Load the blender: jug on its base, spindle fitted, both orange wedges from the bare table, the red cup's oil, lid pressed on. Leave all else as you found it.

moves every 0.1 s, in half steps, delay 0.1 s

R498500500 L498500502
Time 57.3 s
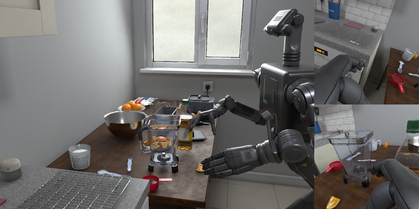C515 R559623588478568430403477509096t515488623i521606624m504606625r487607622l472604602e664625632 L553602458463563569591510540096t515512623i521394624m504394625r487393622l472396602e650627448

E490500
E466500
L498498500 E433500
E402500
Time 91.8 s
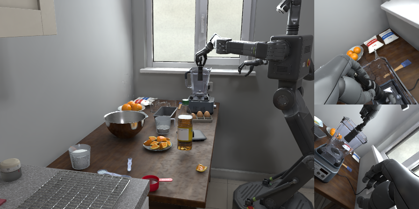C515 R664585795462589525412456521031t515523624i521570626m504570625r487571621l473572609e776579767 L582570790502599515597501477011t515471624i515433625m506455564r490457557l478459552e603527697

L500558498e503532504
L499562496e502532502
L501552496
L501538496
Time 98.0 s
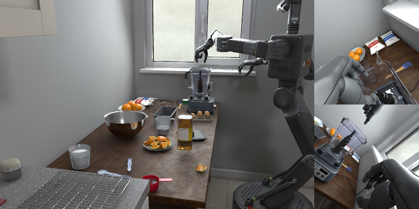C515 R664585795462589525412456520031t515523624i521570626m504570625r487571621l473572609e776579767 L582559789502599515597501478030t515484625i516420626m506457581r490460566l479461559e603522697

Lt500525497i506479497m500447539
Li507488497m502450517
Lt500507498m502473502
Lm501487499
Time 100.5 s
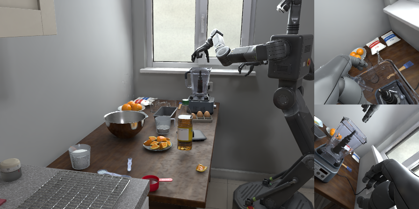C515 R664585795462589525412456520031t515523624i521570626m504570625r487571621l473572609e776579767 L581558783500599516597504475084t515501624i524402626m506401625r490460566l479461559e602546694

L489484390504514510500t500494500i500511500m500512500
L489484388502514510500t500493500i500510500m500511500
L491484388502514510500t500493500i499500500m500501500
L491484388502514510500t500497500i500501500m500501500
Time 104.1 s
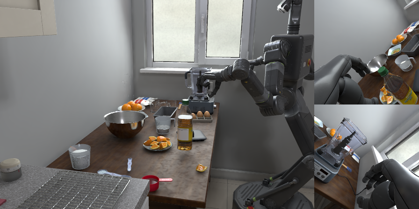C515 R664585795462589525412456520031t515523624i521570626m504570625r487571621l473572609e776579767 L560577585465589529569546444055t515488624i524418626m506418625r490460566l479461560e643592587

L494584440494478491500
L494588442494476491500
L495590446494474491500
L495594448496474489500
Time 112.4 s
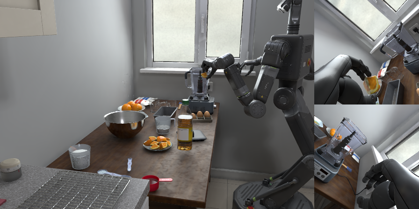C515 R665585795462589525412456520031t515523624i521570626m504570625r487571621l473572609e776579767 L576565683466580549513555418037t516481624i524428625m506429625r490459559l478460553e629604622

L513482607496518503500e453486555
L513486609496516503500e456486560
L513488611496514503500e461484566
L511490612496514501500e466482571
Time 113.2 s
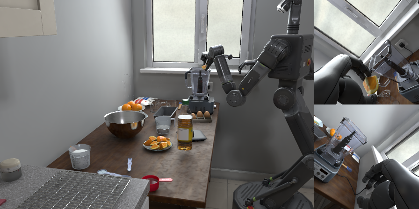C515 R664585795462589525412456520031t515523624i521570626m504570625r487571621l473572609e776579767 L582561730475584548492548412037t516481624i524428625m506429625r490459559l478460553e612595650

L511498610494512501500e463460547
L513498607494512501500e463456547
L513498609494512501500e457446544
L513496609496512501500e452434541
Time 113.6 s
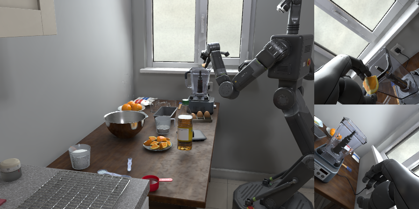C515 R664585795462589525412456520031t515523624i521570626m504570625r487571621l473572609e776579767 L585561754478587545484542411037t516481624i524428625m506429625r490459559l478460553e603585660

L511498608496512501500e455426542
L511500608496512499500e462422549
L510506604496512499500e475424553
L506522582496510501500e496452547
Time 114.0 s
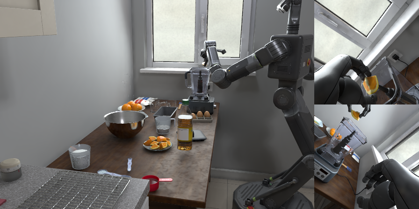C515 R664585795462589525412456520031t515523624i521570626m504570625r487571621l473572609e776579767 L588562778482589543476538411037t516481624i524428625m506429625r490459559l478460553e595568670

L504542556498506500500e512488534
L503560530
L502568514502502500500
L501570504
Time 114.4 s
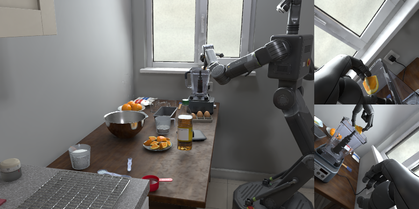C515 R664585795462589525412456520031t515523624i521570626m504570625r487571621l473572609e776579767 L589574787483589542473537411037t516481624i524428625m506429625r490459559l478460553e598569675

L500568502
L500558502
L500544500
L500524498
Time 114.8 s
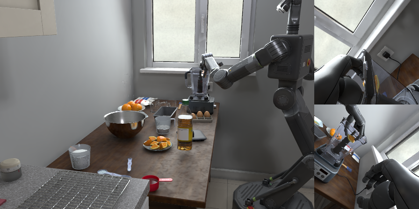C515 R664585795462589525412456520031t515523624i521570626m504570625r487571621l473572609e776579767 L589586787483589543472537411037t516481624i524428625m506429625r490459559l478460553e601575673

hold
hold
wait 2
L499496496
L501496494
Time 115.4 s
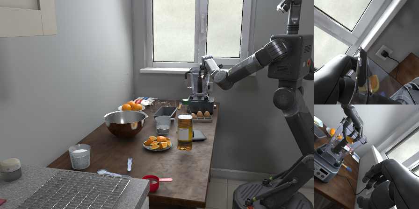C515 R664585795462589525412456520031t515523624i521570626m504570625r487571621l473572609e776579767 L589588787483589543472537411037t516481624i524428625m506429625r490459559l478460553e601575673

hold
Lt499495500i500502500m500503499
hold
L500498498t499497500r500500501
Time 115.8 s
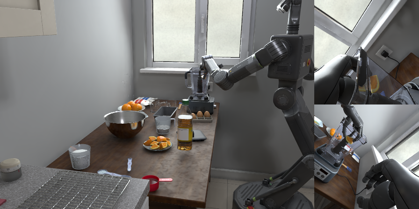C515 R664585795462589525412456520031t515523624i521570626m504570625r487571621l473572609e776579767 L589587787484589542472537411037t515481624i524428626m506429625r490459559l478460553e601575672

Lt500498500i500501500m500501500
Lt501500500i500500499m500500501r500500499
Lt501501500i500499500m500499500r500500499
Lt500501500i500498500m500498500
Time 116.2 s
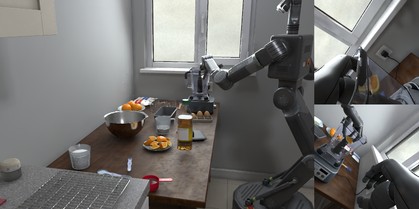C515 R664585795462589525412456520031t515523624i521570626m504570625r487571621l473572609e776579767 L589588787484589542472537411039t516482625i524428625m507428626r490459559l478460553e601575673

Lt500502499i500497500m500497499
Lt500503500i500497500m500497500
Lt500508500i500492500m500492500r500500502l500500502
Lt500509500r500500504
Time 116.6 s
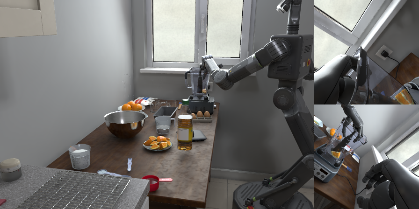C515 R664585795462589525412456520031t515523624i521570626m504570625r487571621l473572609e776579767 L589588787484589542472537411047t515485624i524423625m507423625r490459559l478460553e601575673

Lt500508500
Lr500499503l500500502
Lr500500502
L499496496t500501500r500500502l500500502
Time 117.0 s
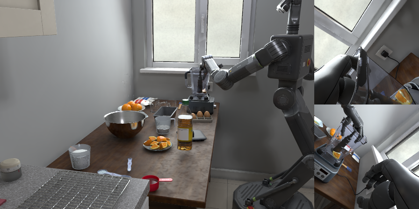C515 R664585795462589525412456520031t515523624i521570626m504570625r487571621l473572609e776579767 L589587787484589542472537411060t515493624i524418625m507418625r490459564l478460557e601575673

hold
Lt499499500r500500502l501500502
L501486496t500498500r500501501
L501466494t500498500r500501501
L501444494t500497500r500501501l500501501
L501422492t500497500
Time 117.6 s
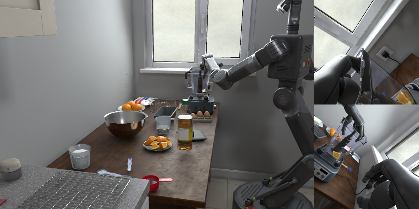C515 R664585795462589525412456520031t515523624i521570626m504570625r487571621l473572609e776579767 L589583786484589543472537411058t515492624i524418625m507418625r490459566l479460559e600573673

L501410492
L501400492
L501400492
L501406494
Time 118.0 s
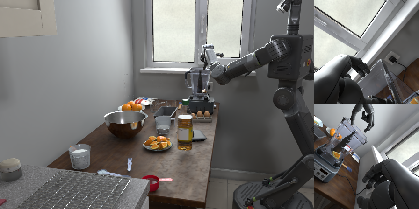C515 R664585795462589525412456520031t515523624i521570626m504570625r487571621l473572609e776579767 L589563785483589543472537411056t515489624i524418625m507418625r490460566l478461559e596563676

L501422496
L502444498
L502464498
L499484496
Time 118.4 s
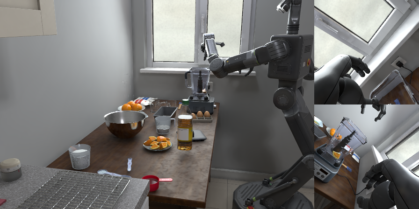C515 R664585795462589525412456520031t515523624i521570626m504570625r487571621l473572609e776579767 L590549785483589543472537411056t515489624i524418625m507418625r490460566l478461559e594556679

hold
hold
hold
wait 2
B499504498
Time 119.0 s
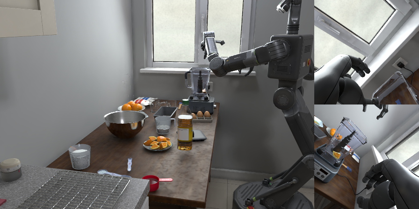C515 R664585795462589525412456520031t515523624i521570626m504570625r487571621l473572609e776579767 L590548785483589543472537411056t515489624i524418625m507418625r490460566l478461559e594556679

B497511493
B494518488
B492526484
B490533479
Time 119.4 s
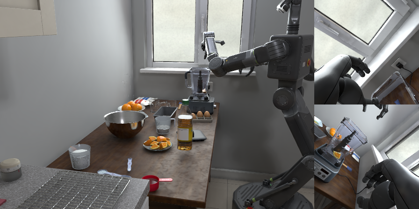C515 R665585791462589526413456523031t515523624i521570626m504570625r487571621l473572609e776579757 L590548783485589543470537412056t515489624i524418625m507418625r490460566l478461559e591556675

B488540475
B486545471
B485550468
B484555465
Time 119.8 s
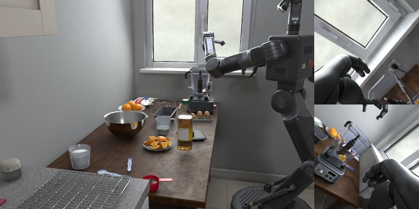C515 R667585775464589529415456530031t515523624i521570626m504570625r487571621l473572609e775579731 L591548772488589544463537415056t515489624i524418625m507418625r490460566l478461559e583556665

B483560462
B483562461
B482565459
B481567457
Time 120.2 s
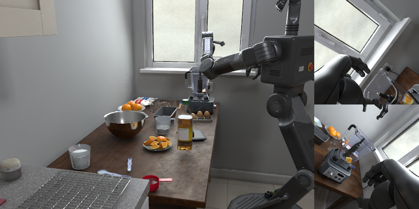C515 R667585752468589533419456539031t515523624i521570626m504570625r487571621l473572609e769579695 L592548758493589545453537420056t515489624i524418625m507418625r490460566l478461559e571556653

B481568457
B481568458
B481566459
B481564459
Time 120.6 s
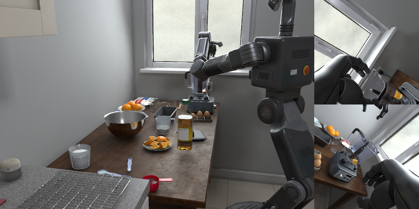C515 R664585727473589537425456550031t515523624i521570626m504570625r487571621l473572609e758579657 L591548743499589546443537427056t515489624i524418625m507418625r490460566l478461559e556556641

B483560461
B484558463
B485553466
B486548470
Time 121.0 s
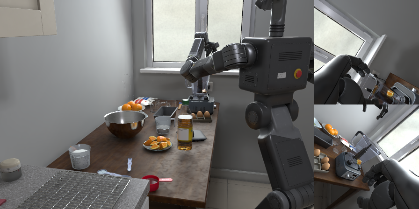C515 R659585704477589540431456558031t515523624i521570626m504570625r487571621l473572609e744579625 L588548729505589546435537434056t515489624i524418625m507418625r490460566l478461559e542556633

B487543473
B489536477
B491529481
B493522486
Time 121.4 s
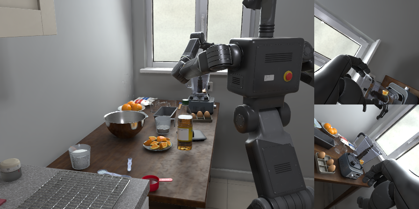C515 R654585690481589542436456563031t515523624i521570626m504570625r487571621l473572609e734579606 L585548720508589545430538439056t515489624i524418625m507418625r490460566l478461559e533556628

B495515490
B498508495
hold
hold
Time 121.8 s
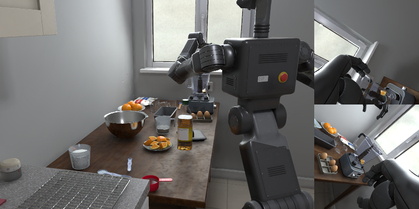C515 R652585685482589542438456565031t515523624i521570626m504570625r487571621l473572609e731579601 L584548718510589545428537441056t515489624i524418625m507418625r490460566l478461559e530556627

hold
hold
hold
L492498494i500501500
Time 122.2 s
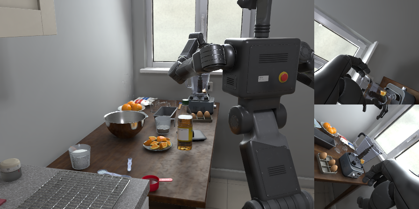C515 R653585686482589542438456565031t515523624i521570626m504570625r487571621l473572609e731579601 L585548719509589545428537441056t515489624i524418625m507418625r490460566l478461559e530556627

L479506489499496501500t500498500m500501500
L460512480497492503500t500494500i499503500m500503500r500500498l501500498
L437520468494490503500t500499500i500501500m500501500r500500499l501500500e450512470
L418528462491488503500t500495500i500503500m500503500r500500499l501500499e438512460
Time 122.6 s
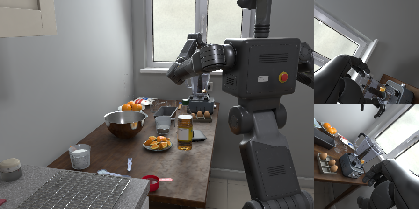C515 R652585686482589542438456565031t515523624i521570626m504570625r487571621l473572609e731579601 L578550716506590544430535438051t515486624i524420625m507420625r490460565l479461558e524558624

L408534457491486503500t500501500i500499500m499500500r500500501l500500501
L405534457493484504500i500499500
L405534457491484505500i500499500m500499500
L405532457491484505500
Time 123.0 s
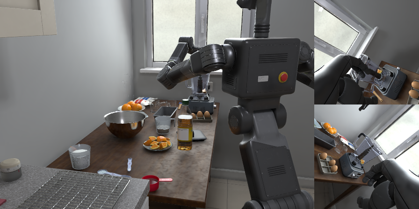C515 R652585686482589542438456565031t515523624i521570626m504570625r487571621l473572609e731579601 L558558707500592539437530428051t515486624i524420625m506421625r490460566l479461559e511562613

L405532457491484505500
L405534457490484504500
L405534457490484504500
L405534457491484505500
